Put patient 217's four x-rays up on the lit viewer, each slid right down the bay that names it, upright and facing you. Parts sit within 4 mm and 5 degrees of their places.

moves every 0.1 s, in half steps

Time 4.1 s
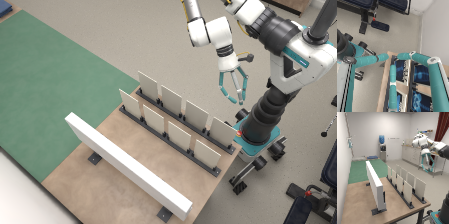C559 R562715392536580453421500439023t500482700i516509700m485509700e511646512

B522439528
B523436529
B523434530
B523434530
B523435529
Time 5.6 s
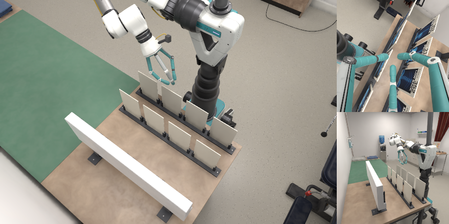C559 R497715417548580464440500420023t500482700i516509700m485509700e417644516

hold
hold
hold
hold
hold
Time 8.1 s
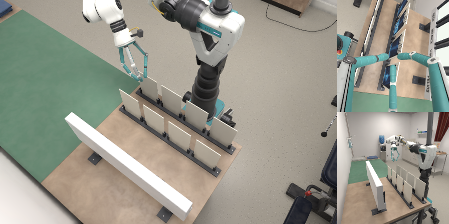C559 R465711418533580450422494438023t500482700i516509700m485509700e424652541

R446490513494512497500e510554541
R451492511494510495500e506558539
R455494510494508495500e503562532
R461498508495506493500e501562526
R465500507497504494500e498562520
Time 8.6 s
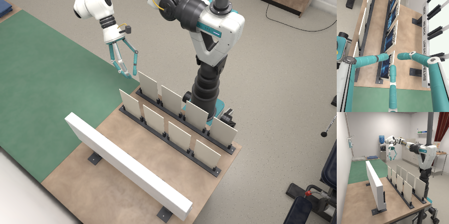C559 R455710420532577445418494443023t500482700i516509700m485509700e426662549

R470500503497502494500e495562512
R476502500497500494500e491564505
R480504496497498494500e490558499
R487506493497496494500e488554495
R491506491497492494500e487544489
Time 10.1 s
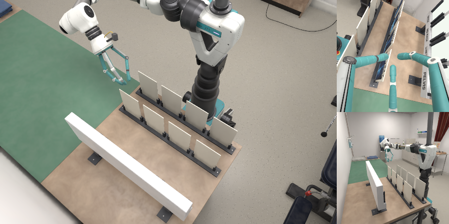C559 R449714415548572450428500431023t500482700i516509700m485509700e416684537

R509504487505488507500e487492473
R507502487505488507500e487488471
R505502488505490507500e489486473
R505502490505490507500e490486477
R503502492505492507500e492486479
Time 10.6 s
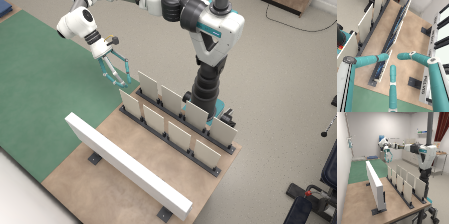C559 R450716413549576458434500425023t500482700i516509700m485509700e413682530

R503500494505492507500e494486483
R503500494505494507500
R502498496504494504500
R502498496504494504500e497488492
R500498498
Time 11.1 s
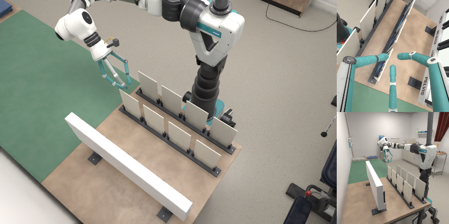C559 R450716412548579463438500421023t500482700i516509700m485509700e411680526

R500498498502496504500
hold
hold
hold
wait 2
R506498501
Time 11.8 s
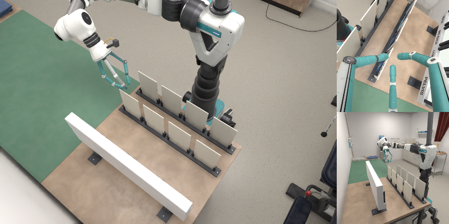C559 R449716412547580464440500420023t500482700i516509700m485509700e411678525

R508496501
hold
hold
hold
R502516498
R502536498
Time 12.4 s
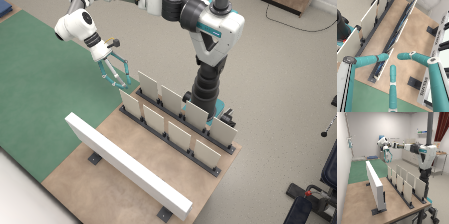C559 R450717412547580464440500420023t500482700i516509700m485509700e411678525

R502558498
R502568500
R502570500
R504564500t500503500i498499500m502498500
R502554500t500506500i496497500m504497500
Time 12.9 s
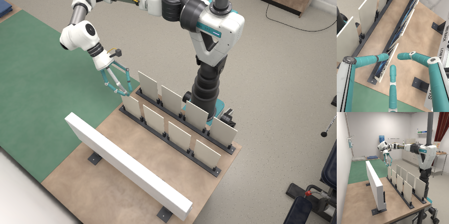C559 R450730412547580464440500420022t500483700i515509700m485509700e411682526

R504546500i496497500m504497500
R504530500t500506500i496497500m505498500e502500504
Rt500506500i495498500m505498500
R502502500t500506500i495498500m505498500
Rt500501500i495497500m504497500
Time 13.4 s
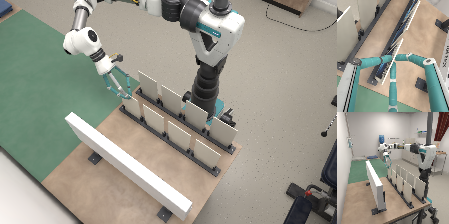C559 R450736412547580464440500420007t500492700i509506700m492506700e411682526

Ri495496500m500499500
Ri495496499
Rt500506498i497498498m504497498
Rt500510497i492495496m510494496
Rt500514495i488491494m515491494
Ri487490493
Rm512491494
Ri488491494
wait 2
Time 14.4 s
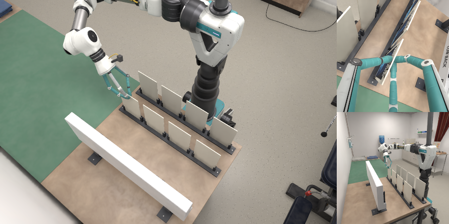C559 R450736412547580464440500420000t500493700i504504699m495504699e412682527

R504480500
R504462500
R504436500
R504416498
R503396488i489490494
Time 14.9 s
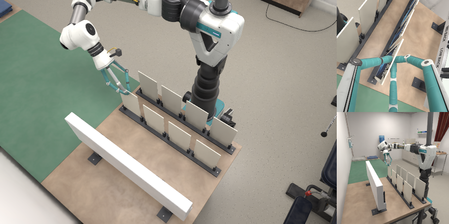C559 R450726412547580464439500420000t500493700i504504699m495504699e411681526

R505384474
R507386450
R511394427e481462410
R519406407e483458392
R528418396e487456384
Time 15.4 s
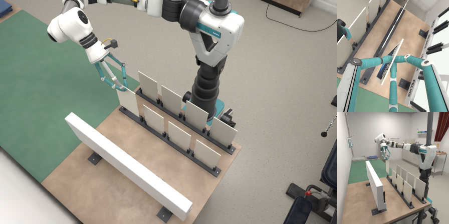C559 R450707401547581464440500420000t500493700i504504699m496504699e408674511

R543428392e494458381
R555438391e501456386
R563444392i487493495m512493495
R567450392
R569452392
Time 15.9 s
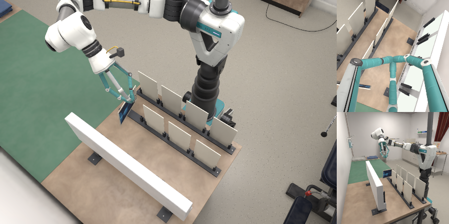C559 R461693377547581465440500420000t500495699i504503699m496503699e408664486

R569452390
R569452390i488493494m513492494
R569450392
R569450392t500503499i496498499m504498499
R565452392i496498499
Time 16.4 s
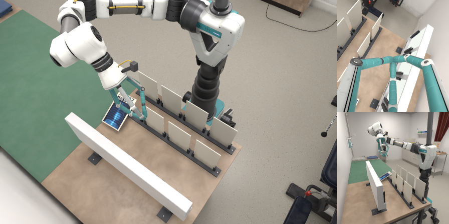C559 R473684356547581465440500420000t500495699i505503699m495503699e415657461

R549460388i497498499
R527468388i496497498m504497498
R496480395
R471492407
R463498426t500504499m505497498e539494448
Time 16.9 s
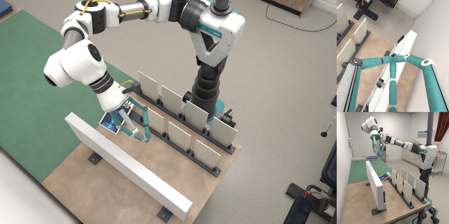C559 R476679332547581465440500420000t500494699i505503699m495503699e427654441

R467502446
R481498470
R491500487
Ri495497498
hold
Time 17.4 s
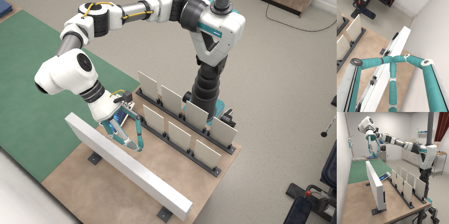C559 R472679327547581464440500420000t500494699i505503699m495503699e431653436

R504498500
hold
B498501497
B493503488
B486506476
B478509463
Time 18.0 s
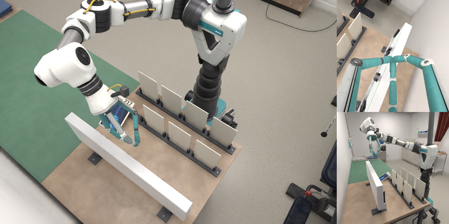C559 R468680333545581462436500423000t500494699i505503699m495503699e433653442

B471512452
B465515442
B461517435
B458519429
B457520425
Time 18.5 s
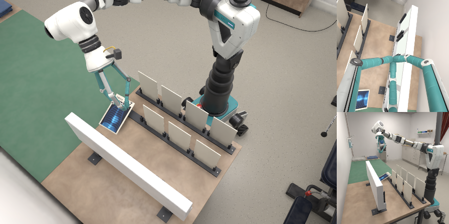C559 R458679362536580453421500439000t500494699i505503699m495503699e447653478

R504498498 B456521424
B456520425
B458519429
B462517435
B467515442
